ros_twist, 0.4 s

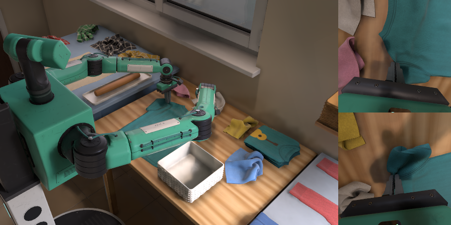R 755 -114 26, 0 7 -100, -100 -1 0, 4. L 757 143 32, 0 -8 -100, -100 0 0, 2. Base. Camera -236 -946 1114, 53 58 -62, 74 -68 0

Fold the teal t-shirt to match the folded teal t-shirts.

right_twist: {linear: {x: 0.003, y: 0.000, z: 0.007}, angular: {x: -0.01, y: 0.00, z: 0.00}}
right_gripper: {position: 0.030}
left_twist: {linear: {x: 0.002, y: 0.001, z: 0.004}, angular: {x: 0.00, y: 0.00, z: 0.00}}
left_gripper: {position: 0.030}
cmd_vel: {linear: {x: 0.000, y: 0.000}, angular: {z: 0.000}}
